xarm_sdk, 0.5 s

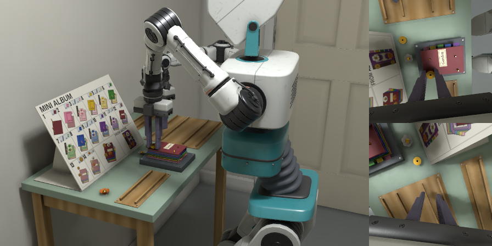R 460 -217 46, 0 0 -100, 82 -57 0, 33. L 400 10 61, 0 0 -100, -100 7 0, 23. Base. Camera -188 1409 728, 30 -88 -36, -95 -32 0
right.set_servo_cartesian([460.5, -216.8, 45.8, 179.8, 0.0, 55.4])
right.set_gripper_position(221)
left.set_servo_cartesian([400.3, 9.7, 60.9, -179.8, -0.1, -93.9])
left.set_gripper_position(153)
base.move(0.0, 0.0, 0.0)

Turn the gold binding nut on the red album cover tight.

right.set_servo_cartesian([460.3, -216.7, 46.0, 179.8, 0.0, 55.4])
right.set_gripper_position(225)
left.set_servo_cartesian([400.2, 9.6, 60.7, -179.8, 0.1, -135.0])
left.set_gripper_position(120)
base.move(-0.2, 0.0, 0.0)
